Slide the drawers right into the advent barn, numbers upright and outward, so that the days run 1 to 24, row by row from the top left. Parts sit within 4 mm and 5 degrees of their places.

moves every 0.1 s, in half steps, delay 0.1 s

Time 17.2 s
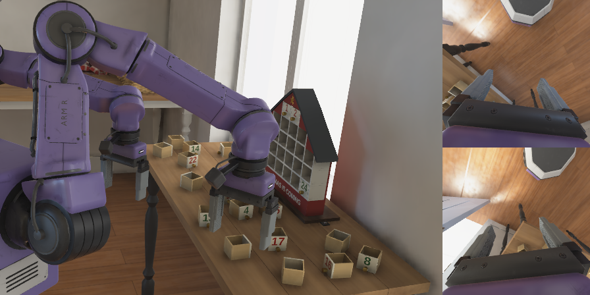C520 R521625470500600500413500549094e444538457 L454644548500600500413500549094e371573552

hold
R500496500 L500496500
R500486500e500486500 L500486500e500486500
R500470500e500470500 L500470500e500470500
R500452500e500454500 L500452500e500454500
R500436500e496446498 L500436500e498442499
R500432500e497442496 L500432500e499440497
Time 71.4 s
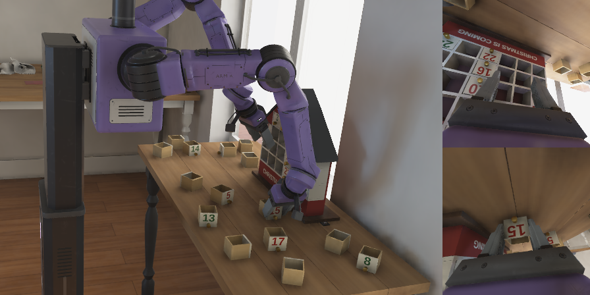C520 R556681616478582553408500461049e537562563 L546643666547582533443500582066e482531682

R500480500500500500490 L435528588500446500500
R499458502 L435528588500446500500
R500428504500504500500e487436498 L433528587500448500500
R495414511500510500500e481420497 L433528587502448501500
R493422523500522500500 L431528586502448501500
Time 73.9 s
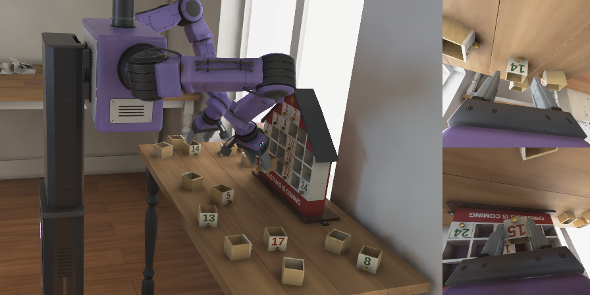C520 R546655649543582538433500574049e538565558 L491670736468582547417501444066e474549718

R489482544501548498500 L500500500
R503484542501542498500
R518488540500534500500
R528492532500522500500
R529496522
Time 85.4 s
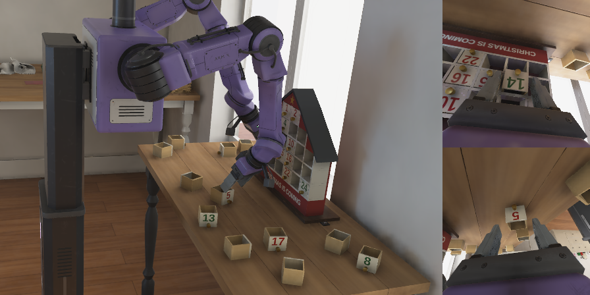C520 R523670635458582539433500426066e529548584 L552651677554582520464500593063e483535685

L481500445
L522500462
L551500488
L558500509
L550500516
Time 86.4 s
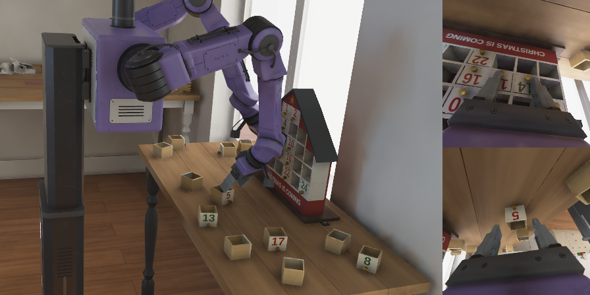C520 R523670634458582539433500426066e529548584 L557651672554582520464500593063e485537681

hold
R495528506500502500500 L484500496500500500503
R487554512499504502500 L467500490
R484566514 L443502489500506500500
R485560512 L428504495500512500500
R491540509 L412508514500526500500
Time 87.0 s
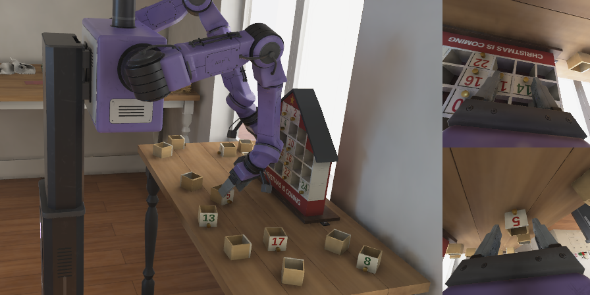C520 R522676636458582539432500427066e530554585 L553651671554582520465500594066e484535681

R495522504501500498460 L401512531500538500500
R497510501501500498460e498506508 L393516542500548500500
R499504502501500498460e496500507 L387520541500552500500
R500502500498500499490e496498507 L384520538500554500500
R500500500498500499490e498498504 L383522532500554500500
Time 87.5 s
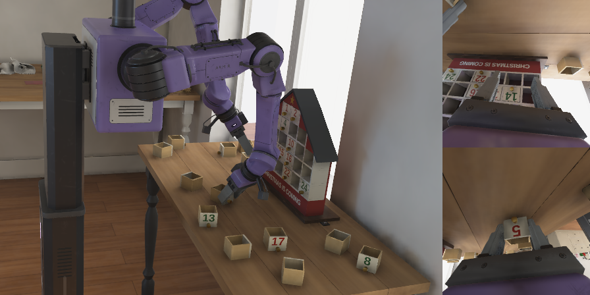C520 R521681637458582540431500427049e531558586 L534653677557582507488500599066e478532697

R500482500500500500490e496482498 L381522527500554500500
R500458500 L378524519500554500500
R504428502500504500500 L376526506500554500500
R508412506500510500500 L375528495500554500500
R520422510500524500500 L378532476500554500500e442542569
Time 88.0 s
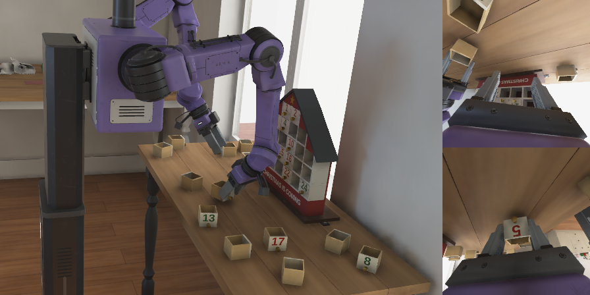C520 R521676637459582540431500428049e530554586 L511658682556582486524499597066e464537720

R530444515500536500500 L385538457499552502500e464548553
R540464518500546500500 L398546435499552502500e500558531
R546474519502550501500 L416550422500550500500e530564511
R548478520502554501500 L440546429500540500500e542558497
R547478517502554501500 L464534448500526500500e538544492
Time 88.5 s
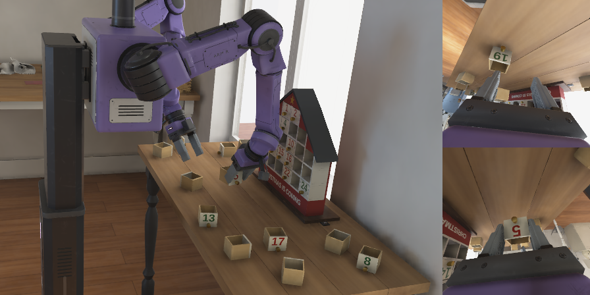C520 R527665640469582548416500445049e528544581 L489666674548582468557500582066e458546730

R545474518500554500500 L481518470500514500500e522526493
R543472517500554500500 L491508487e511512496
R539470515500554500500 Le503504499
R539468515500554500500
R537466512500554500500
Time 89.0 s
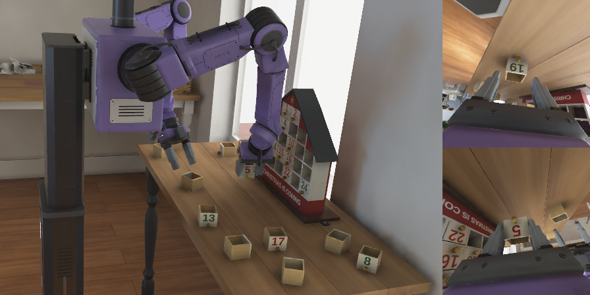C520 R535660644488582556402500479049e530542572 L485670667544582462566499575066e463552729

R535462511500552500500
R529460508500552500500 L501500498
R530458506500552500500
R527456505500554500500
R527454505500556500500
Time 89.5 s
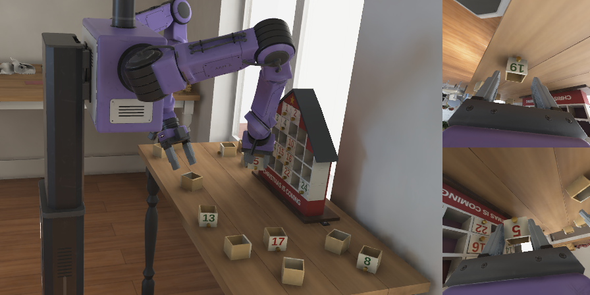C520 R542653646508582556401500515049e534548556 L485670667544582462566499575066e463552729

R521452502501554498500e502514474
R517452502501554498500e499502488
R513452500501554498500e498494499
R512452499500554500500e496486512
R510452498500554500500
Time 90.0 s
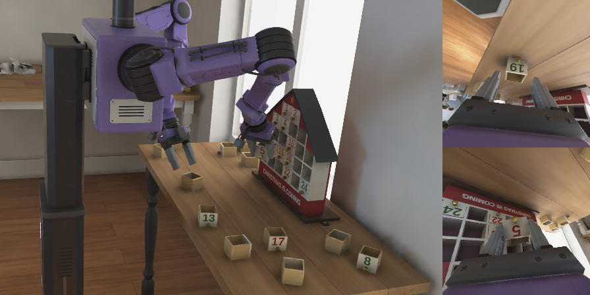C520 R546644646528582550413500549049e535550551 L485670667544582462566499575066e463552729

R506454496500554500500
R503452495500554500500
R501452494500554500500
R503452495500554500500
R506454496500552500500
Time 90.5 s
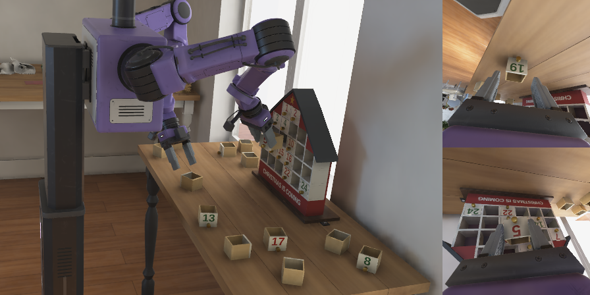C520 R547635646544582536437500578049e533545555 L485670667544582462566499575066e463552729

R518460500500546500500
R530468506500538500500
R536480509500524500500
R533488510
R523496507
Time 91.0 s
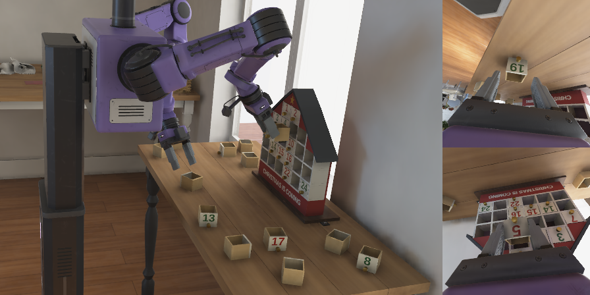C520 R551627646553582522462500593049e531541561 L485670667544582462566499575066e463552729

hold
hold
hold
hold
R504498502498500499500
R512496504
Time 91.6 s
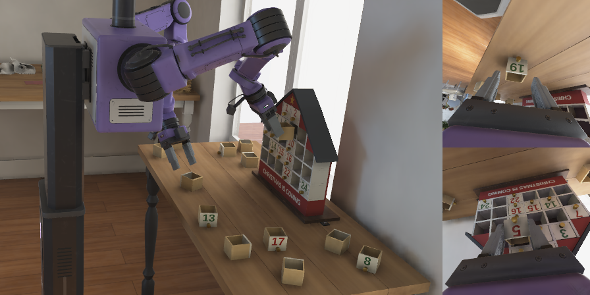C520 R554627647553582521464500593049e531541562 L485670667544582462566499575066e463552729

R521496508499500497500
R527498509
R523500507
R513500505
hold
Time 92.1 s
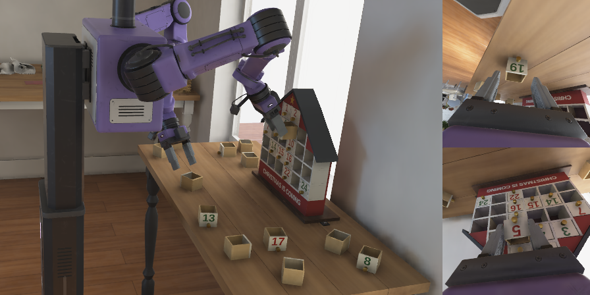C520 R557626648554582520464501593049e531542563 L485670667544582462566499575066e463552729

hold
hold
R512500504
R524500510
R532500512
R532500512
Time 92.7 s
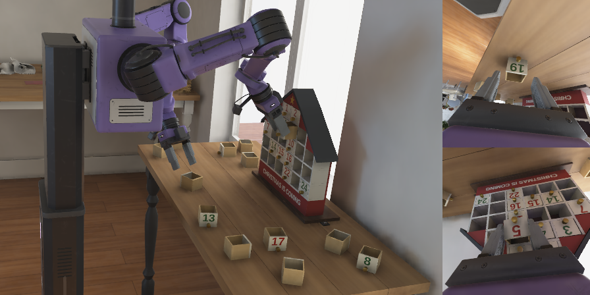C520 R559626649554582520464501593049e532542564 L485670667544582462566499575066e463552729

R527500509
R517500506500500500514e504512505
hold
R504500502
hold
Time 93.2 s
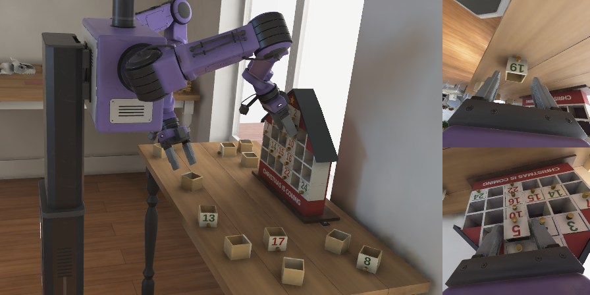C520 R564626651554582520464501593063e532544565 L485670667544582462566499575066e463552729

R496498498
R470500489
R446500484
R436500501
R451500526
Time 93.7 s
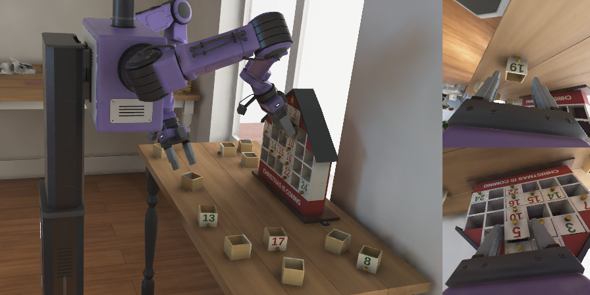C520 R561626650554582520464501593063e532543564 L485670667544582462566500575066e463552729

R490500542
R530500542
R549500532
R548500520
R530500511
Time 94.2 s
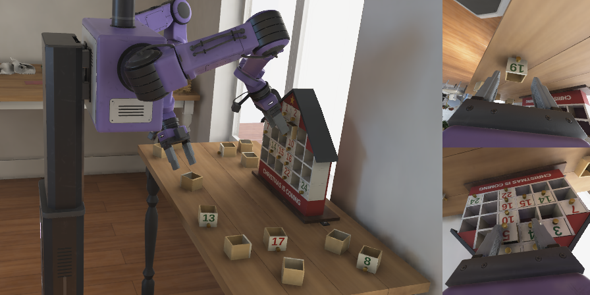C520 R559626656554582520464501593063e531544570 L485670667544582462566499575066e463552729

hold
hold
hold
hold
hold
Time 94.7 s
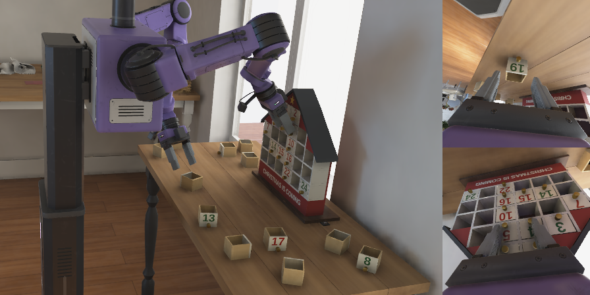C520 R563626657554582520464501593063e532545570 L485670667544582462566499575066e463552729

R486500493500500500503 L507528495
R467500485500502500500 L512552490499500502500
R455502475500506500500 L514566489
R454504467500514500500 L512560490
R467508454500526500500 L506540492
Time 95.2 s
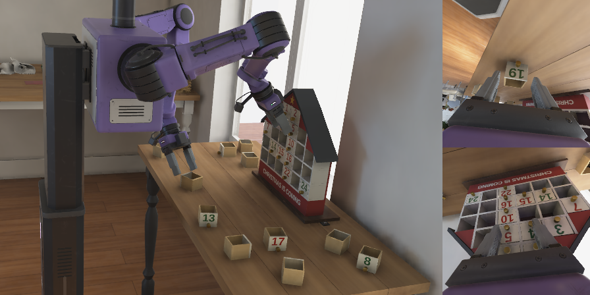C520 R559626655554582520465501594066e531543570 L486676666543582462566500575066e467558728

R481510445500538500500 L503522495500500500460
R491512437500548500500e499498502 L501508498500500500460
R497514436500552500500 L500504500500500500460
R498516434500554500500 L500504500502500501490
R500516435500554500500 L500500500502500501490
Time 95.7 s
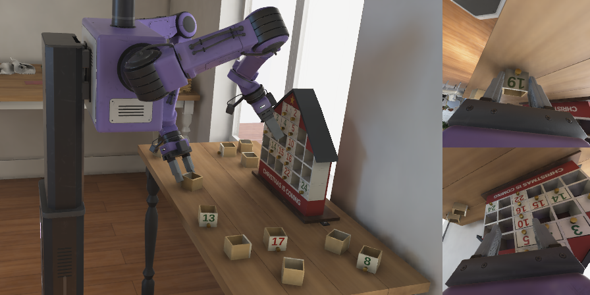C520 R555628645558582506489500599066e531542569 L487681665543582462566500575049e469563727

R498516434500554500500 L500482500502500501490
R495516435499554502500 L502458501
R495514435499554502500 L507432504500496500500
R493514434500554500500 L515420505500490500500e471420499
R493516434498554499500 L534440513500478500500e479440496
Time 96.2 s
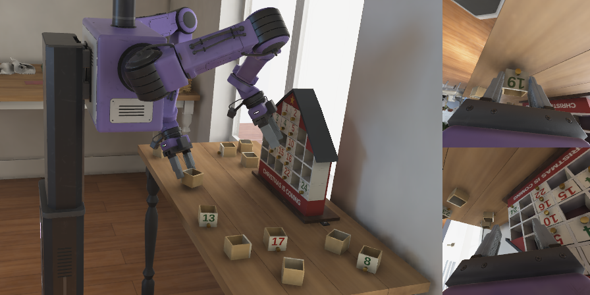C520 R554632632556582486525500597066e531542569 L487676665543582463566500575049e469558727

R493516434498554499500 L553468520500466500500e496468491
R492518436500554500500 L569494528498456499500e514494485
R494518436500554500500 L576506532498450499500e526504480
R492518436500554500500 L579512534501448498500e528514481
R490518436500554500500 L578512533501448498500e529514479
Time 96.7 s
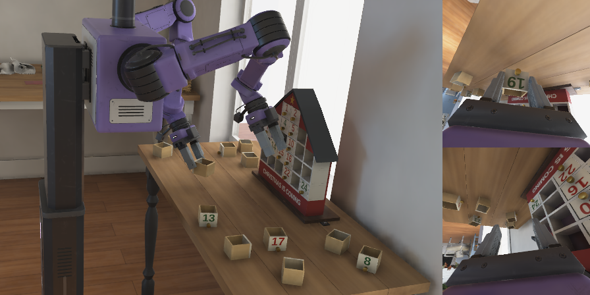C520 R553635620547582467558500581066e532544568 L497669669550582472548500588049e468551725

R490518436500554500500 L578510533501450498500
R489518438500554500500 L577508535500450500500
R489518438500554500500 L577504535500448500500
R488520440500554500500 L577500535500448500500
R488520440500554500500 L576494532500448500500
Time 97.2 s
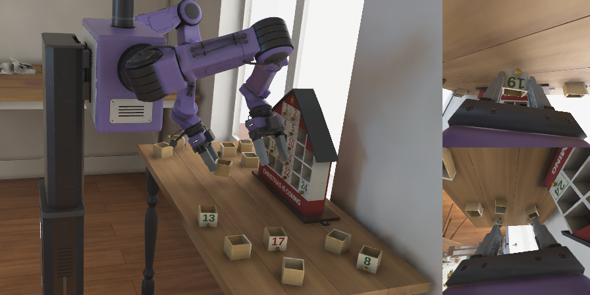C520 R551638607532582452583500555066e534547563 L512672676557582491515500599049e474553720

R488520440500554500500 L573488533500450500500
R487520442499554502500 L573476533500450500500e519484467
R487520442499554502500 L571466532500450500500e515476467
R486520444500554500500 L572460530500456500500e511474470
R486522444500554500500 L570462529500464500500e509476473
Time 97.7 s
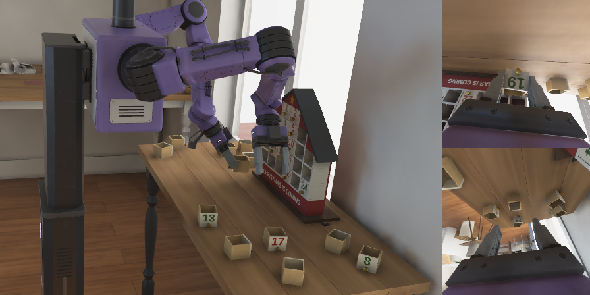C520 R549642596512582444598500521066e535551557 L527669683556582511480500598049e478550713

R486522444500554500500 L560472524500476500500e507484481
R485524445500554500500 L545482518
R484524447500554500500 L526492511
R484526447498554499500 L512498506501500498500
R483526449500554500500 L504500502
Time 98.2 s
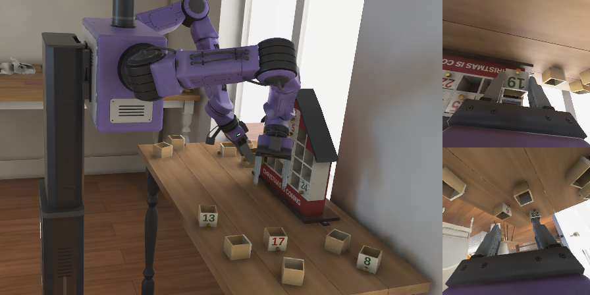C520 R546647585491582444599500485066e536556547 L538664687553582520464500593049e480547709

R483526449500552500500 L500500500
R484526452500552500500
R482528451500554500500
R483530453500554500500
R482532455500554500500
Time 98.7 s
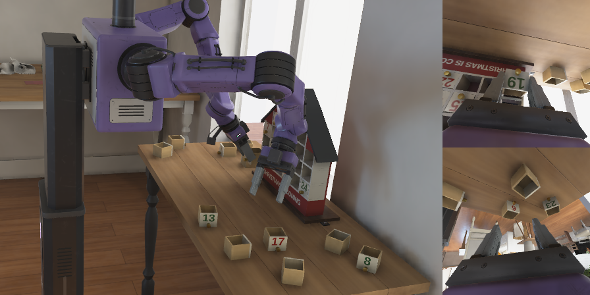C520 R543652575472582450587500450066e534562536 L538664687554582520465500594049e480547709

R482534457500554500500
R481536459500554500500
R480538461500554500500
R480542465500552500500
R480552469500552500500
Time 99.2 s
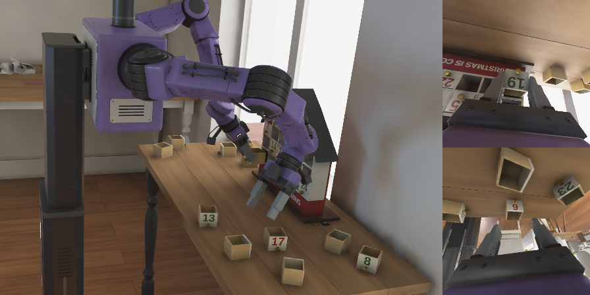C520 R540659566456582464563500422066e530568524 L538664687554582520465500594049e480547709

R480558474500550500500e474542458
R483552480500540500500
R488540487500526500500
R494522495500514500500
hold
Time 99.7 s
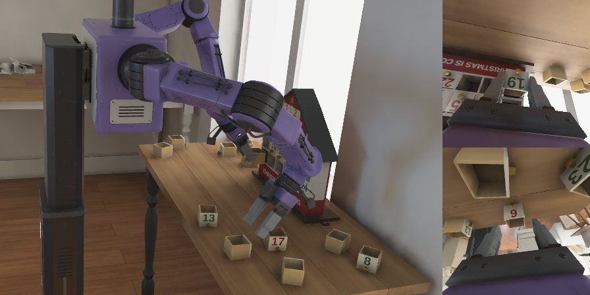C520 R536669562447582479537500407066e526575517 L538664687554582520465500594049e479548709

hold
hold
hold
L504498502500498500500
L509498505
R499500502 L519496507
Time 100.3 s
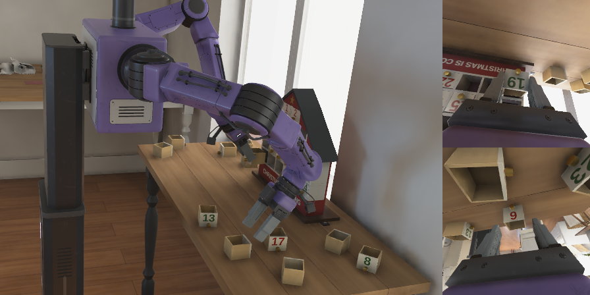C520 R536670561446582481534500406066e526576517 L538664687554582520464500593049e479548709

L526498511
L522498509
R500500500
hold
hold
